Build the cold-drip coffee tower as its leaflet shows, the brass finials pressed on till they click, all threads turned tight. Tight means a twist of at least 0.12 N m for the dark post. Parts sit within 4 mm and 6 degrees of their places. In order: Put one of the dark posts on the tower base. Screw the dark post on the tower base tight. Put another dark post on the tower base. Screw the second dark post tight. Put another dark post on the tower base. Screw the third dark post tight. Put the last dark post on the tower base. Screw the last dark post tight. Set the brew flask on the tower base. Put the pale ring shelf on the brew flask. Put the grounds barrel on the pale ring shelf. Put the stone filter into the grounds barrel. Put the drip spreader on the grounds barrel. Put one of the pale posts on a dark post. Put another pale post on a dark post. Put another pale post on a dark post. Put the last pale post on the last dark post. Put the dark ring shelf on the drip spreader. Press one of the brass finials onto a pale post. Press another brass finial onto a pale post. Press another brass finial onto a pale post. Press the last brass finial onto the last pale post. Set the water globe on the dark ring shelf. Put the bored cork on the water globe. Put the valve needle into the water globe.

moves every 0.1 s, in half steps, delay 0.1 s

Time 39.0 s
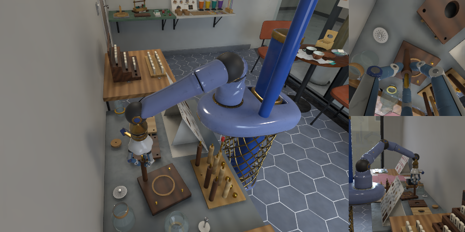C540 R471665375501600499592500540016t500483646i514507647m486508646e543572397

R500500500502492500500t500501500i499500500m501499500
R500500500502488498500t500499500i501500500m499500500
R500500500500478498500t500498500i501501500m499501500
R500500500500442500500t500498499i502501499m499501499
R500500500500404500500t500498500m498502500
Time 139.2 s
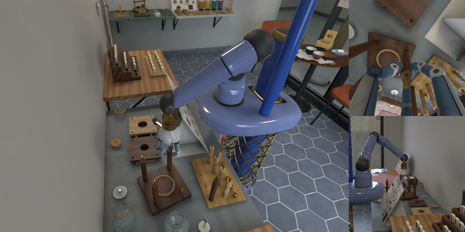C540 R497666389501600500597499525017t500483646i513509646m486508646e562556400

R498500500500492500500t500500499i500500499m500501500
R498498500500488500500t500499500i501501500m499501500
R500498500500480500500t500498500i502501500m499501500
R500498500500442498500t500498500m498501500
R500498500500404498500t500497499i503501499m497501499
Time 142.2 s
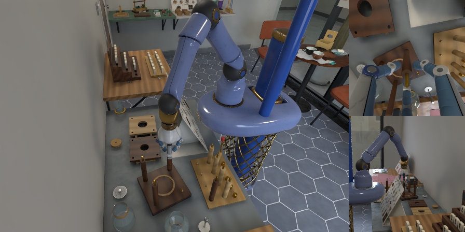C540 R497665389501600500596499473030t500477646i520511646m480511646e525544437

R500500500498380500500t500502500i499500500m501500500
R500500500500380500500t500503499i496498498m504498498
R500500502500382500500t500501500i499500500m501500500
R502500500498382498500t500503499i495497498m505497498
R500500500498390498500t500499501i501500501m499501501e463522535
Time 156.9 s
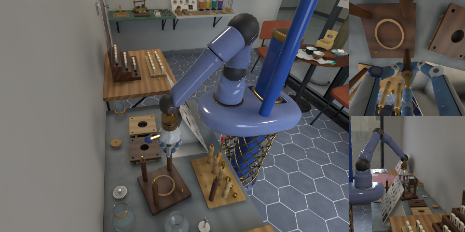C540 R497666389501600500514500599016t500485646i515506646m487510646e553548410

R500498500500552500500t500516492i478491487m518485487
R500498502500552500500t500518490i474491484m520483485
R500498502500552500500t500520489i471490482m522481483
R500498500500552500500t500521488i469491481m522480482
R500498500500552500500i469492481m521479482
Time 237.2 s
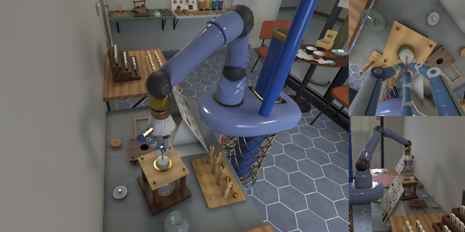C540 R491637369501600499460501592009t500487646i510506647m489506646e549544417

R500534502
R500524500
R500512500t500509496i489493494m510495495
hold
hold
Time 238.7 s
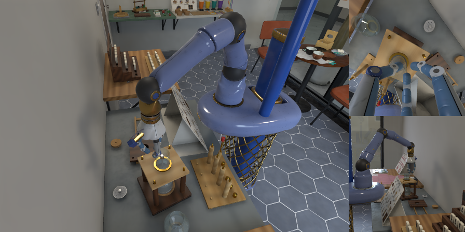C540 R477642367499600498452501588023t500480647i517510647m484509647e539552413

R410572483496478506500m498501500
R419584484496478506500
R427594488496484506500
R433600495496488506500
R438604499496490506500
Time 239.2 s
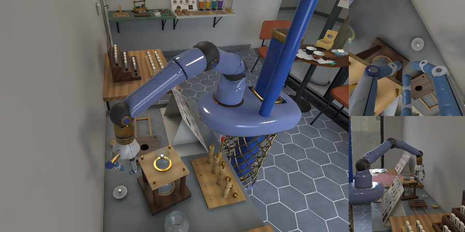C540 R456664363495600496439500579026t500479647i518511647m482510647e522573408

R440606499496490504500
R450606498496492504500
R462602499496494504500
R480584498
R492562499498498502500
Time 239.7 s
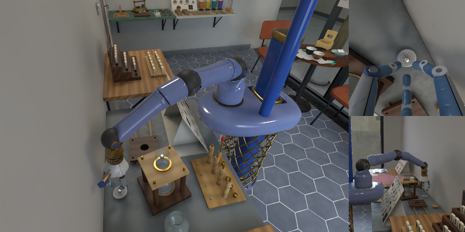C540 R444690363493600494434500575026t500479647i518511647m482510647e511597409

R498532500
R498510500
R500500500
hold
R500502500
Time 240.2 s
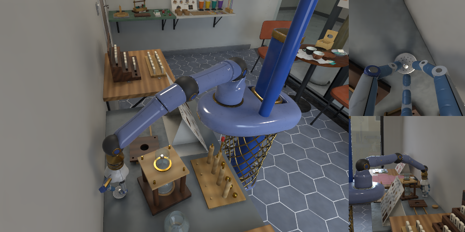C540 R444694363493600493434500575026t500479647i518511647m482510647e511600409

R502510498
R502518498500502500500
R502520498
R502520498t500503500i497498500m503499500
Rt500505500i495497500m504498500
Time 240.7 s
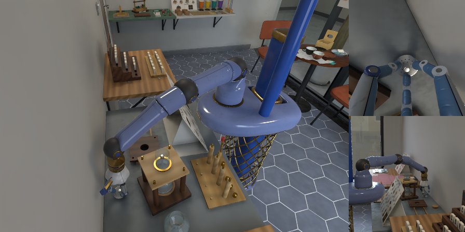C540 R444698363493600494434500575025t500480647i518511647m482510646e511604409

R500504500t500505500m504498500
Rt500505500i495497500m504498501
Rt500505500i495497500m503498501
Rt500505500i495497500m503498501
Rt500505500i499499499m504498500
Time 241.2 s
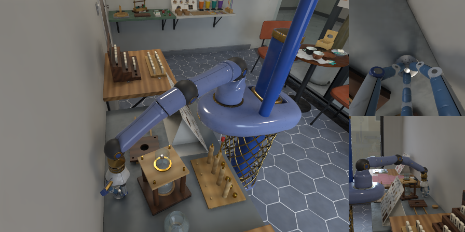C540 R444698363493600494434500575011t500487647i512507648m488507647e511604409

Rt500500499m502499500
Rt500504498i493496497m504498498
Rt500507496i488493494m507495495
R500498500t500510495i486492492m510494494
R500478500
R500452500t500508496i489493494m508495495
R500422500t500506497i492494495m507496496
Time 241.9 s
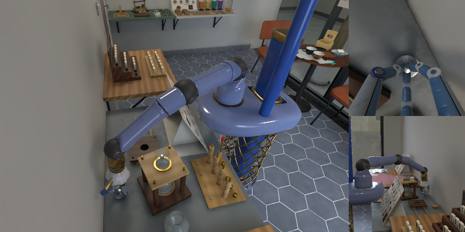C540 R444696362493600493434500575009t500488646i511507647m490506646e511600409

R504402502
R512390503498500502500t500507497i491494495
R523388506i490494495m509496496e538402501
R535388509496500502500t500509496i488493494m510495495
R545392509496500502500
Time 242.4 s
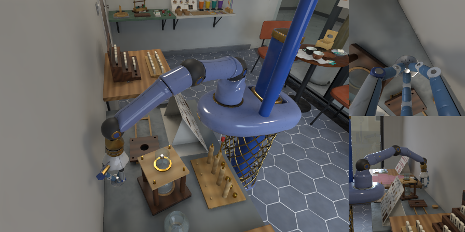C540 R448669363491599492434500575009t500488647i511507647m490506646e519575410

R557396510494500504500i488492493m510494494
R565400507494502506500
R572406502494502506500
R580414500492500507500
R591428505492500507500
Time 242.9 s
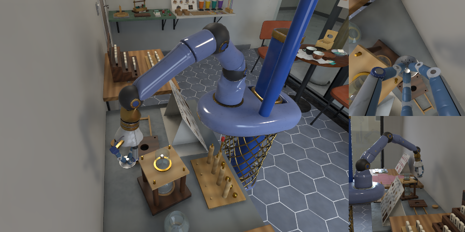C540 R464643364484598485434501576009t500488647i511506647m490506646e538549417

R601442512492500507500
R604456516494500504500
R598470519494500504500
R567500515
R535524509498500500500
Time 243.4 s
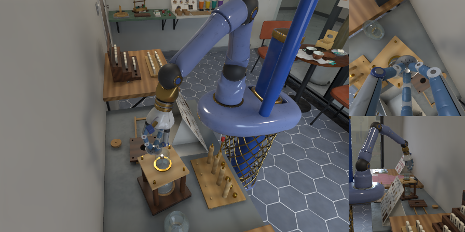C540 R489631368478595478434502575009t500488647i511506647m490506646e557534430

R512522501t500508496i490493494m508496495
R504508500t500507497i492494496m507497497
R502500502502500500500
hold
Ri491494495m507496496
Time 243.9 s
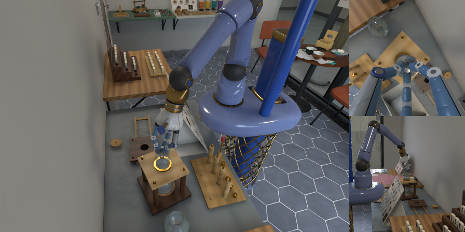C540 R492634368478595478434502575009t500488647i511507647m490506646e557534430

hold
R498504502
R498510502500500498500
R498512502
R498510502
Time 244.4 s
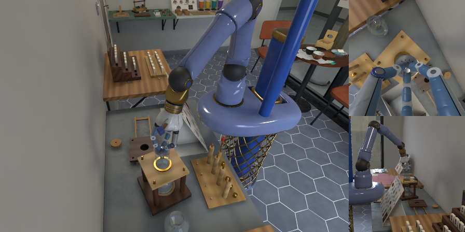C540 R492636369479595479434503575009t500488647i511506647m490506646e556534429

R500510500
R502508502
R502504504
R504500506
R504498506502500498500
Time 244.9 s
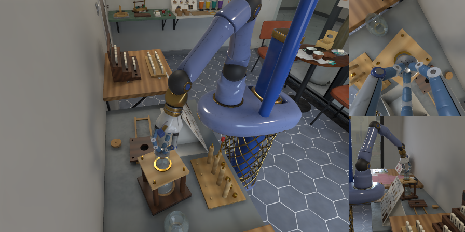C540 R492638369479595478434503575009t500488647i511506647m490506646e556534429

R502500502506500496500
R498502498510500493500
R496502496511500489500
R496504496511500489500
R496504496511500489500
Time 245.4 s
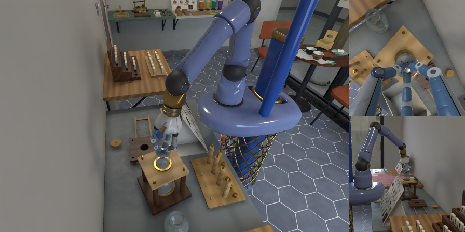C540 R492638369485598485434502575009t500488647i511506647m490506646e554537425

R496504496513500489500
R496506496509500491500
R496508496506500494500
R498508498
hold
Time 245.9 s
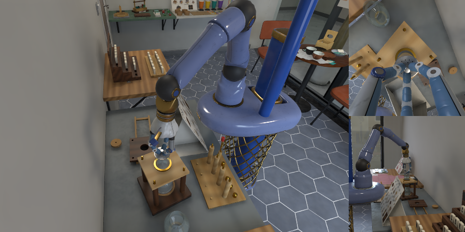C540 R491640369493600493434501575009t500488647i511506647m490506646e550541421

R500500500t500508496i489493494m508494496
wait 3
Rm508495495
hold
Rt500505497i493495496m506497497
R500498500t500501499i498499499m501499499
R498498500500498502500t500499500i501500500m499500500
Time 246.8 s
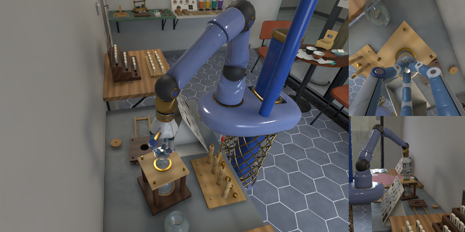C540 R491640369493600493434501575009t500488647i511506647m490506646e550541421

R498498500t500499500i501501500m499501500
R500498500t500498500i502501500m498501500
R500494500t500498500i502501500m498501500
R500488500t500494500i506503500m494504500
R500476500t500494500i505503499m495503500
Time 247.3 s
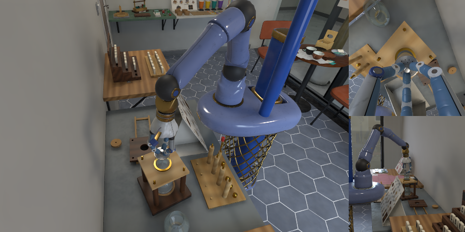C540 R491639369492599493434500575015t500485647i514508647m487507646e551540421

R506466504500502498500
R525466510
R550480520502498498500t500497500i503502500m497502500
R576506528504496498500t500496500i504502500m496503500
R595530531506494496500t500496500
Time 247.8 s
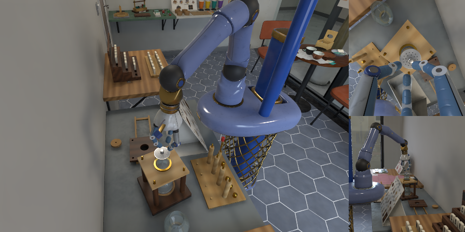C540 R498633371493600493433500575028t500478647i519511647m482511646e557535428

R601542530506494496500
R601546530504496496500
R601548530504496496500
R601548530504494496500
R599550531506494496500
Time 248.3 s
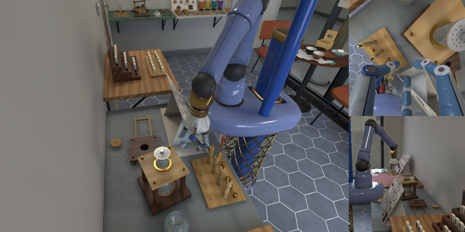C540 R525645380496600497430500571034t500475647i522512647m479513646e565531434

R595552533506496496500
R589554533504496496500
R573554531502496496500
R544550519
R519540509502500498500
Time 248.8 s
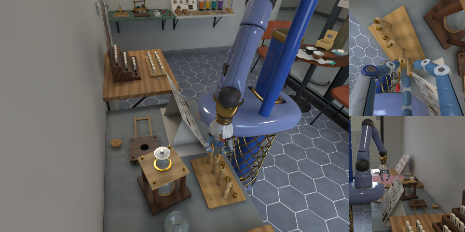C540 R548659388499600500427499569034t500475647i522512647m479513646e569532431

R506522502
hold
hold
R498516502498498498500
R498534502
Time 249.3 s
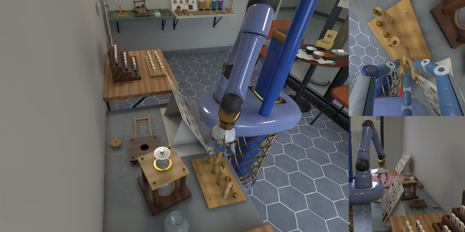C540 R549663388500600500427500568034t500475647i522512647m479513646e569533428

R500544502
R502546502
R500542500
R500534500t500503500i497499500m502499500
R500518500t500505500i496498500m503497500
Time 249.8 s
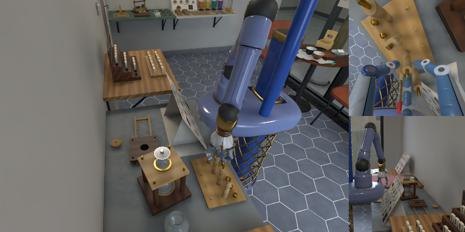C540 R549675388500600500427500568034t500475647i522512647m479513646e565539419

Rt500505500i496498500
Rt500505500i496497500m504498500
R500500500t500505500i496497500m504498500
Rt500505500i496498500m504498500
Rt500505500i495498500m504498500
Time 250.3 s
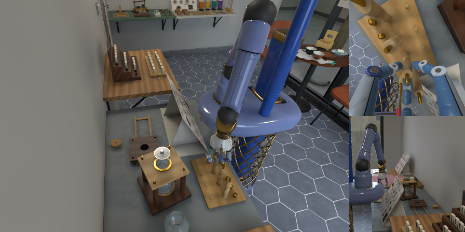C540 R549676388500600500427500568021t500483647i516509647m483510646e565539418

Rt500501500i498500500m501500500
Rt500506497i492495496m508495496
Rt500511494i485491491m515491492
R500496502t500515491i481488487m519489488
R500478502t500514492i482489488
R498458498
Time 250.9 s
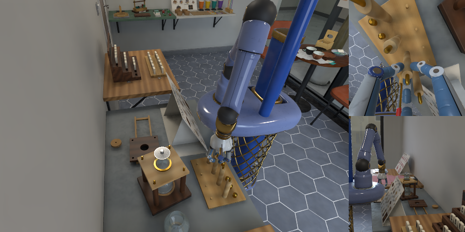C540 R549675389500600500427500568016t500485646i514508646m485509646e566538420

R493438490i482490489
R486428479
R469428456
R453432435
R444434422
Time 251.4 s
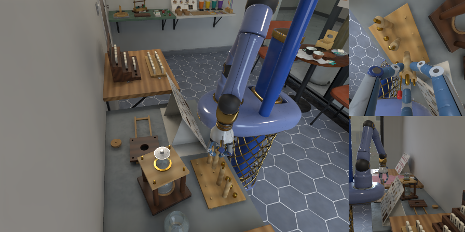C540 R545658382500600499427501568016t500485646i514507646m485509646e567533428

R440438420
R434442423
R428446425
R422454428
R417458432
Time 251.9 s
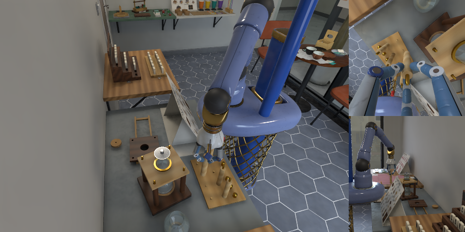C540 R527643361501600500427501568016t500485646i514507646m485509646e561539420

R411460441
R406458449
R401454466
R400452480500500502500
R401450494
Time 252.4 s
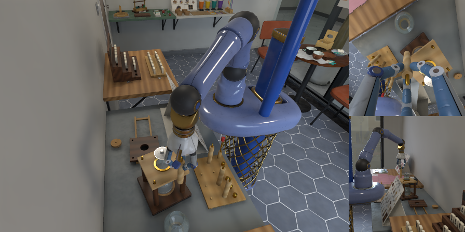C540 R502631348501600500427501568016t500485646i514507646m485509646e548550410

R410458499
R436488503
R464518503
R486520499
hold
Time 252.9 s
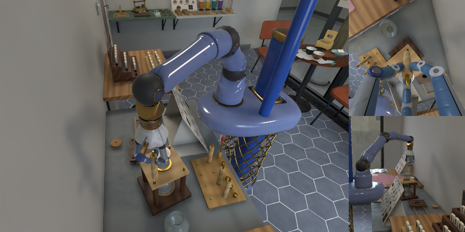C540 R485627348501600500427500568016t500485646i514507646m485509646e538557408

hold
hold
R500502502
R500506502i482491489m517489489
R500510500
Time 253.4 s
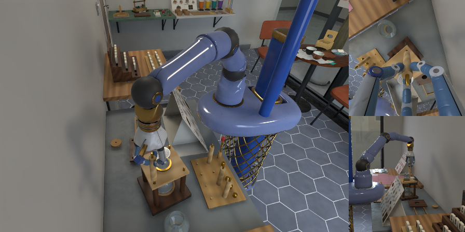C540 R485628348500600500427500568016t500485646i514507646m485509646e539557408

R500512500
R500510500
R500510500
R500512500
R500512500
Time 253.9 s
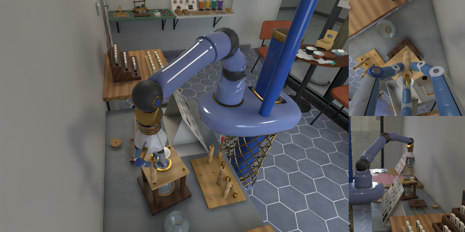C540 R485631348500600500427500568016t500485646i514508646m485508646e538558408

R500510500
R500510500
R500510502
R500510502
R500510500e504504494
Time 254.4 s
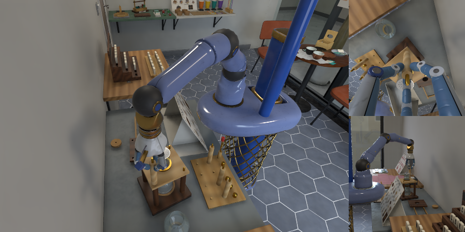C540 R485634348500600500427500568016t500485646i514508646m485508646e538558408

R500512500e504504494
R500500500
hold
hold
hold
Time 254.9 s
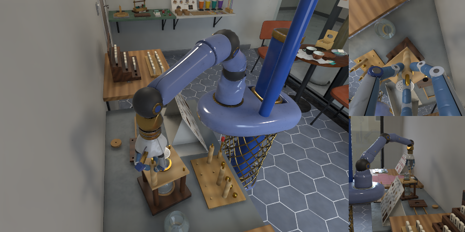C540 R485635348500600500427500568016t500485646i514508646m485508645e539559407

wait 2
R500498500500498500500t500512494i484492491m516490491
Rt500505498i492496497m508495497
Rt500499500i500500501m500500501
R500494500i501500500m499500500
R500478500t500499499i501501499m499501499
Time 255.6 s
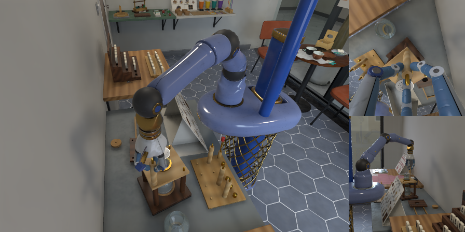C540 R485634348500600500426500567019t500484646i515508647m484509647e539559407

R500460500500502498500t500498500i502501499m499501499
R500448502t500496499i503502499m497502499
R504446504t500494500i504503500m495503500
R523452508500500500500m496502501
R545466517t500496501i504502501
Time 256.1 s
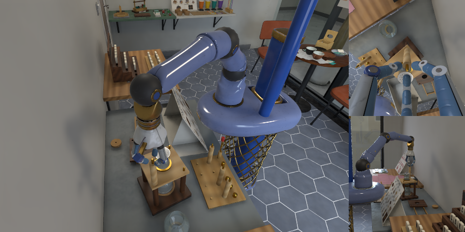C540 R485623348501600500427501568028t500478646i519511646m480511646e540555409

R575496530
R593524541
R598540551i501501500
R598546553t500499500
R596552551
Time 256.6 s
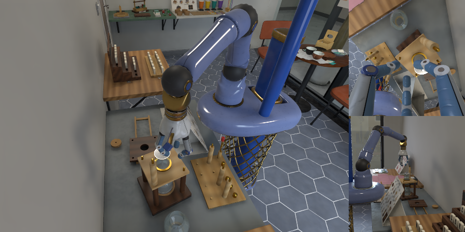C540 R507627358500600499427501568033t500476646i522512646m479512647e556539421

R596556545
R597560539
R597564533500500498500
R596566529
R596566527
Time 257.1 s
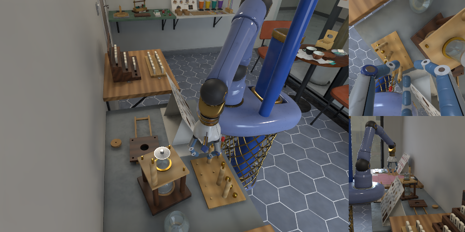C540 R533643369501600499427501568034t500475646i522513646m479512647e565534428

R592568525
R582566522
R553560514
R523550506
R506530504
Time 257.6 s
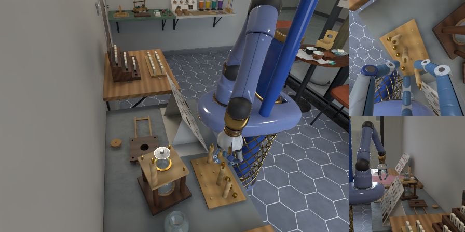C540 R553660374501600500427501568034t500475646i522513646m479512647e570536423

hold
hold
hold
R500516500
R500534500500500502500
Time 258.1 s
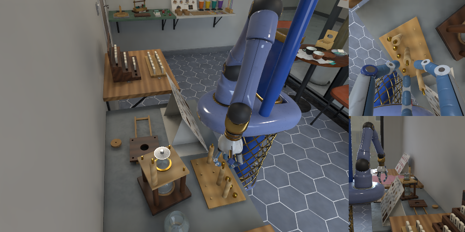C540 R553663374501600500427501568034t500475646i522513646m479512647e570537421

R500546500
R500548500
R500544500500500500500
R500534500t500502500i498499500m503499500
R500518500t500505500i496498500m505498500
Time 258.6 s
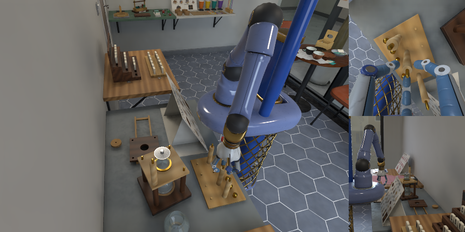C540 R553674374500600501427500568034t500475646i522513646m479512647e569543413

hold
Rt500504500i496498500m505497500
Rt500504500i496498500m504497500
Rt500504500i496498500m504497500
Rt500504500i496497500m505497500
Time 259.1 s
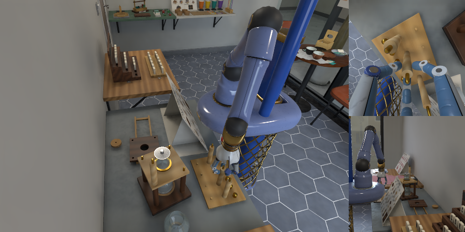C540 R553676374500600500427500568021t500481646i517510647m485509647e569544412

Rt500501500i499499500m502499499
Rt500505497i492495496m508495495
Rt500511494i485492491m515491490
R500496500t500515492i481489488m519489488
R500478500m518490489
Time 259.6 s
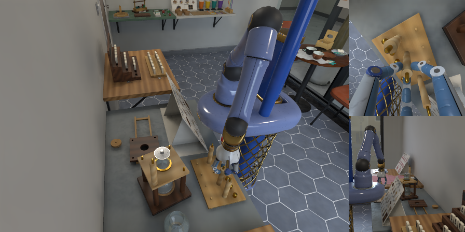C540 R553676374500600500427500568017t500483646i515509646m487507646e569543413

R498454502
R492430505i483490490
R480414506
R457406511
R433406519
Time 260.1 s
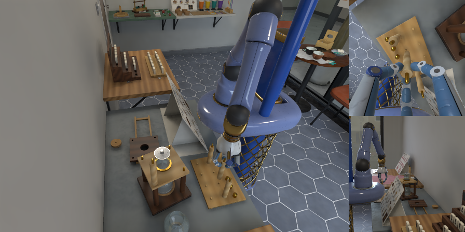C540 R550660375500600500427500568016t500484646i515509646m487507646e569534426

R416410525
R408416527
R402426530
R396436530
R392446528
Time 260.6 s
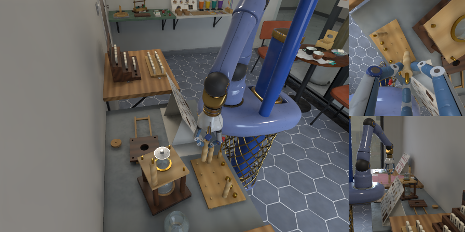C540 R527638382500600499427501568016t500484646i515509646m487507646e563529438

R387452523
R384460509
R381466491
R382472475502500502500
R383478463i483489490m518492490
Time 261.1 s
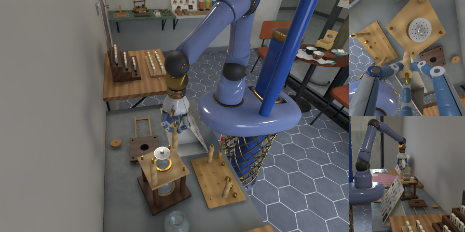C540 R496626384501600500427501568016t500484646i515509646m487507646e551534431

R388482458
R397488460
R428510471e451552460
R463532485
R487526493
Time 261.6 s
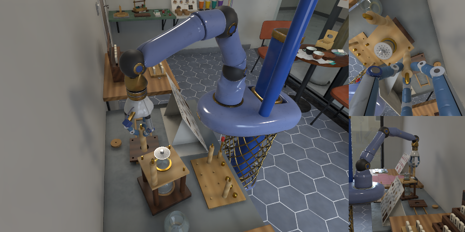C540 R471625375501600501427500568016t500484646i515509646m487507646e537548420

hold
hold
hold
hold
hold
